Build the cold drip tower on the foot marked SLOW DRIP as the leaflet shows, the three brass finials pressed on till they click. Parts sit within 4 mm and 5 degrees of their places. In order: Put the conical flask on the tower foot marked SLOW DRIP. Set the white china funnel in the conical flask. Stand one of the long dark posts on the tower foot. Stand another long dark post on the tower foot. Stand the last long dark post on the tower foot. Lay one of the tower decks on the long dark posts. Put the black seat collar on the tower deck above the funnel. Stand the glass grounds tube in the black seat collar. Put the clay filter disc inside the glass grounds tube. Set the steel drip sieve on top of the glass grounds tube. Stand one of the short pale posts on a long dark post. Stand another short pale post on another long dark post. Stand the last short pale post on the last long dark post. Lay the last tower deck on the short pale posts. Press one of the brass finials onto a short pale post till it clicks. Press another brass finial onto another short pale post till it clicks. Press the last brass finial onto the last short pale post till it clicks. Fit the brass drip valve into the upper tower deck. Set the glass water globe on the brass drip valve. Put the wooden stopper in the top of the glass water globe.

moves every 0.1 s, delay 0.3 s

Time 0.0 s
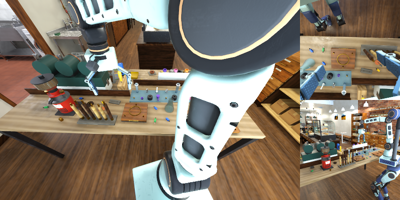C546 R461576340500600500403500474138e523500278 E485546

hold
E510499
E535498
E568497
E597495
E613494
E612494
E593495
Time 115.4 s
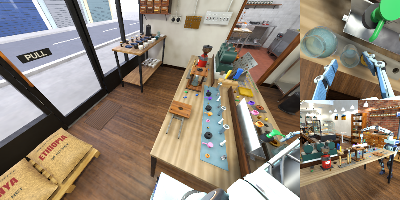C544 R703643304500600500478500598076e621556279 E525544

hold
hold
R500499500500500500470
hold
hold
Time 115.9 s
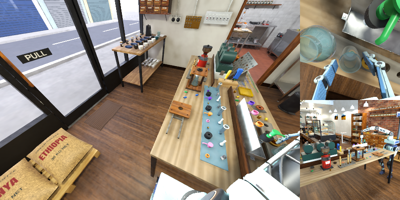C544 R703649304500600500478500598076e621558280 E525544

hold
hold
hold
R500499500
R500494500
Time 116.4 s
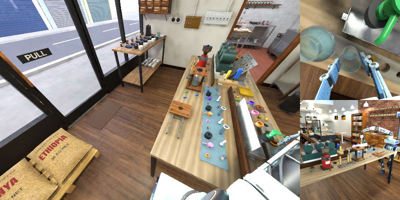C544 R703649304500600500478500598057e621558280 E525544

R500487500
R500481499
R500479499
R500479500
R500482500
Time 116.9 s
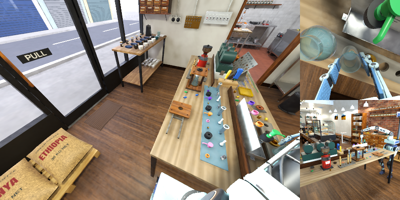C544 R703646304500600500478500598057e621557279 E525544

R500489500
hold
hold
hold
R500492502500502500500
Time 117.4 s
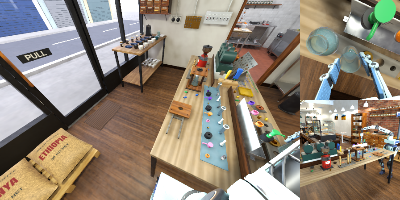C544 R703637304500600500478500598057e620553278 E525544

R500482503500503500500
R498470499500502499500
R496465494
R495469492500499499500
R495479491500498499500
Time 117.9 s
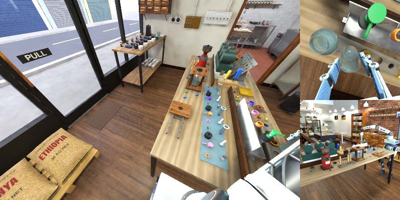C544 R703631305500600500481500598057e620553278 E525544

R493480490500497499500
R490475489500495499500
R482469489500494499500
R476468490500494500500e474468496
R477475494500495500500
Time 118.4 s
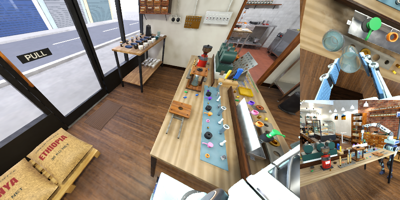C544 R700617300503600500477500597057e614542276 E525544

R482485498500496501500
R481488502499496501500
R474485507499496501500
R464481513500495501500
R458480518500494501500
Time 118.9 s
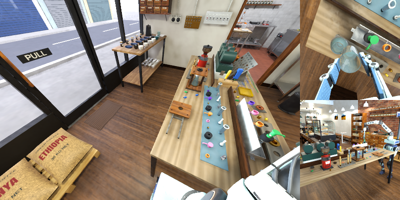C544 R689604296503600501468500595057e603527273 E525544

R455480522499494502500
R454481524499495502500
R455482526500495501500
R456483525500494501500
R458484525500495502500
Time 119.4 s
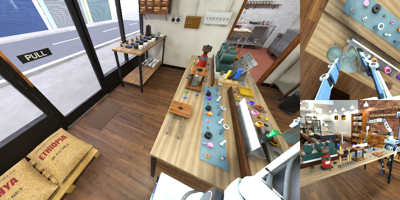C544 R668594306502600500459500591057e587516272 E525544

R462485524500496502500
R470489519500496501500
R480493512
R491497506500499501500
hold
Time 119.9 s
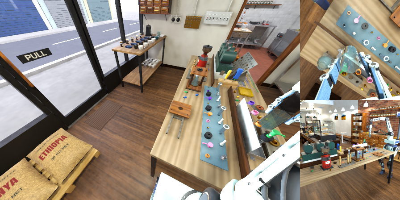C544 R646585319501600500450500587057e573508270 E525544

hold
R500499500
hold
hold
B496502500
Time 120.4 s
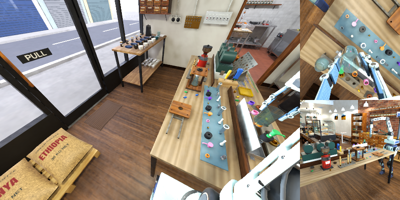C544 R642584321500600500449500586057e571508269 E525544

B485509500
B471517501
B461522501
B459523501
B463521500
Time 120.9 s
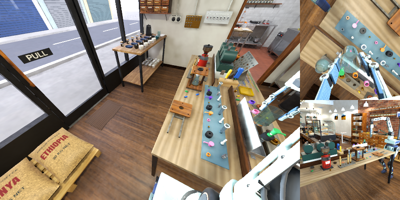C544 R642585321499600500449500586057e572508270 E525544

B474514500
B489506500
B499503500
B501506500
B499512500
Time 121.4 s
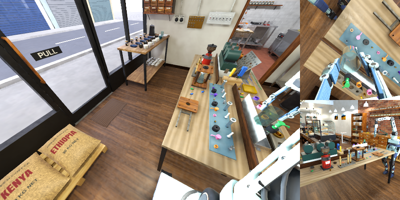C543 R642584321500600500449500586057e572507270 E525544

R498498499500500499500 B496518500
B494523500
B493527501
B493530501
B493532500
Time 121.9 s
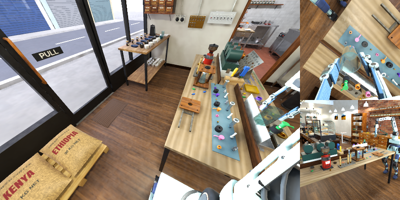C544 R642584321500600500449500586057e572508269 E525544

B492534500
B491535500
B491536500
B492536500
B492535500
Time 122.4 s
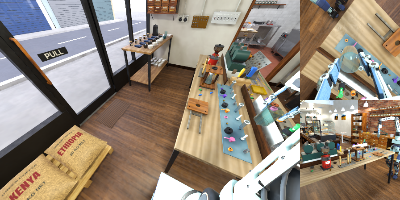C544 R642584321500600500449500586057e573508269 E525544

B493533500
B493530500
B494527500
B495523500
B496519500
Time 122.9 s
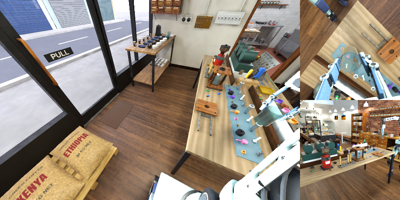C544 R642584321500600500449500586057e573508269 E525544

B496514500
B497509500
hold
R501500500 B500502497
B501505491
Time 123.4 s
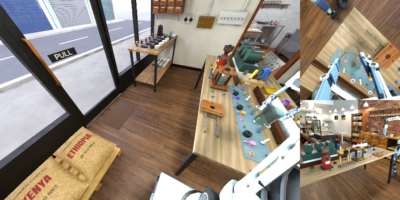C544 R642584321500600500449500586057e571508269 E525544

B501510484
B500515477
B500519470
B501523463
B501526458
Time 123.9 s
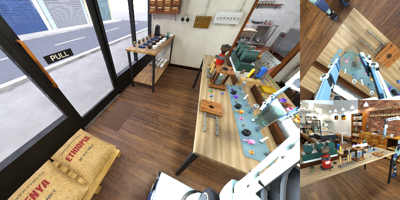C544 R642584321500600500449500586057e571508269 E525544

B501529453
B501531449
B502533446
B502536442
B502536441
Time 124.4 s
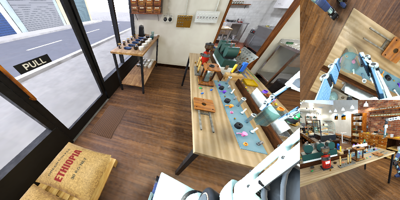C544 R642584321500600500449500586057e572508269 E525544

B502537440
B502537440
B502537440
B502536441
B502535443
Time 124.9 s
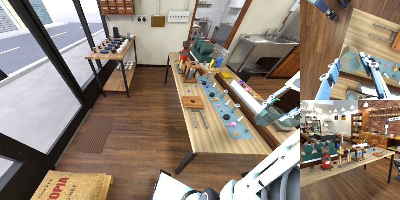C544 R642584321500600500449500586057e572508269 E525544

B502533447
B501530451
B501527455
B501524460
B501521466
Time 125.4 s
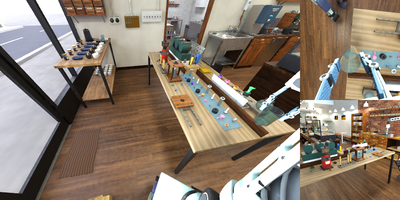C544 R642584321500600500449500586057e572508269 E525544

B500517473
B500512480
B500508486
hold
B500503496
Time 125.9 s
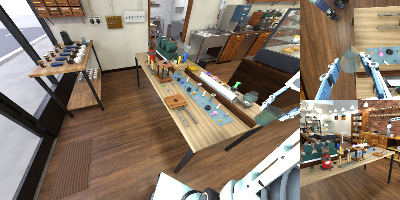C544 R642584321500600500449500586057e571508269 E525544

B500505492
B500509485
B500514477
B501519470
B501522464
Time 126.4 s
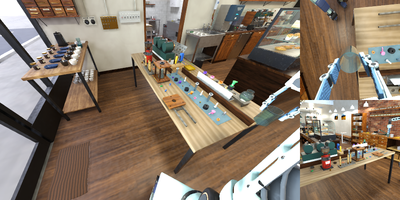C544 R642584321500600500449500586057e571508269 E525544

B501526458
B501528453
B501531448
B502534444
B502535442
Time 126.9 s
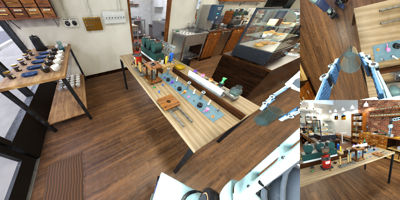C544 R642584321500600500449500586057e572508269 E525544

B502536440
B502537439
B502537438
B502536439
B502536440
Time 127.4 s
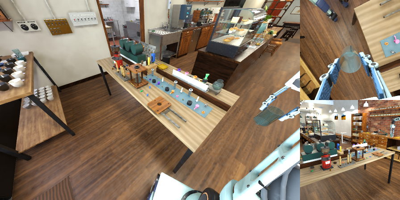C544 R642584321500600500449500586057e572508269 E525544

B502534444
B502532447
B502529451
B501526456
B500523462
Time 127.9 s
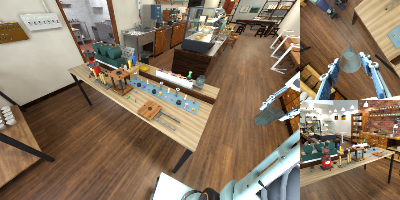C544 R642584321500600500449500586057e572508269 E525544

B500520467
B501516474
B501511481
B500507488
hold
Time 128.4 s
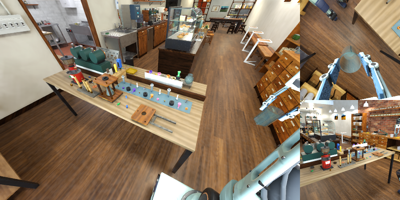C544 R642584321500600500449500586057e572508269 E525544

B500501500
B500502501
B500503500
B500505500
B500507500
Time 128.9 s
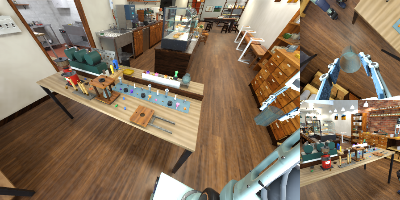C544 R642584321500600500449500586057e571508269 E525544

B500508500
B501509500
B501510500
B501512500
B500513500
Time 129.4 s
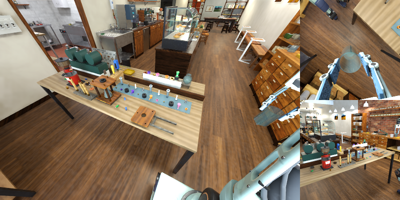C544 R642584321500600500449500586057e571508269 E525544

B500515500
B501516500
B501517500
B501518500
B501519500
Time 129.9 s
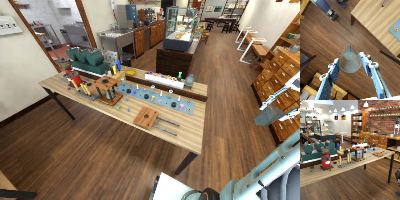C544 R642584321500600500449500586057e572508269 E525544

B501521500
B501522500
B501523501
B501524501
B501526500
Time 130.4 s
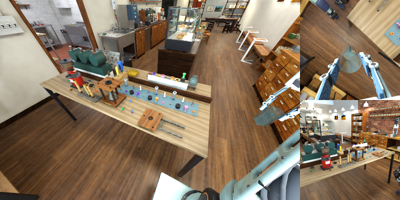C544 R642584321500600500449500586057e572508269 E525544

B502527500
B502528500
B501529500
B501529500
B501530501
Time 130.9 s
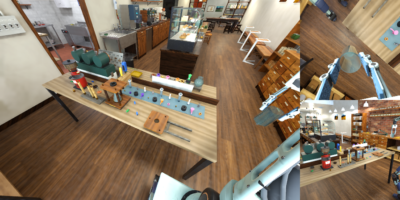C544 R642584321500600500449500586057e572508268 E525544

B502531501
B502533500
B502534500
B501534500
B501534500
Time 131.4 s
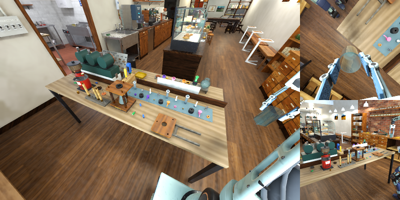C544 R642584321500600500449500586057e572508268 E525544

B502536500
B502536501
B502536501
B502537500
B502538500
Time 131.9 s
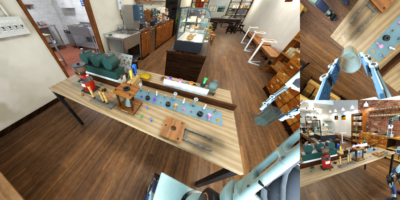C544 R642584321500600500449500586057e573508268 E525544

B502539500
B502539501
B502540501
B502540500
B502540500
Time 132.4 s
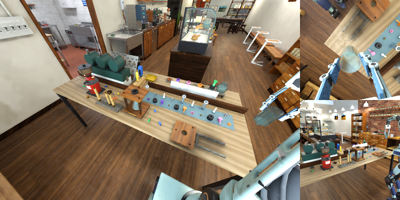C544 R642584321500600500449500586057e573508268 E525544

B502540500
B502540501
B502540501
B502541500
B502541500
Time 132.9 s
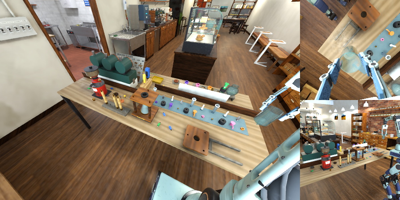C544 R642584321500600500449500586057e573508268 E525544

B501541500
B501541501
B502541501
B503541500
B502541500
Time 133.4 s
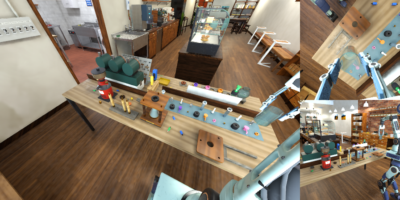C544 R642584321500600500449500586057e573508268 E525544

B502540500
B502540501
B502540501
B502539500
B502539500
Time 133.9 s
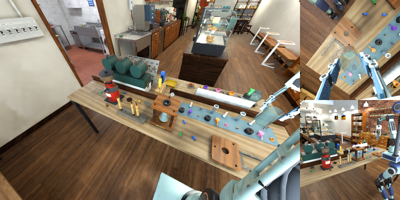C544 R642584321500600500449500586057e573508268 E525544

B502539500
B501538501
B501537501
B502537500
B502536500
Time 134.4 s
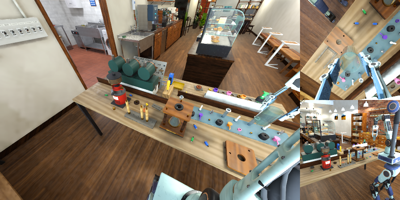C544 R642584321500600500449500586057e573508268 E525544

B502535500
B502535500
B502534500
B501533501
B501532501
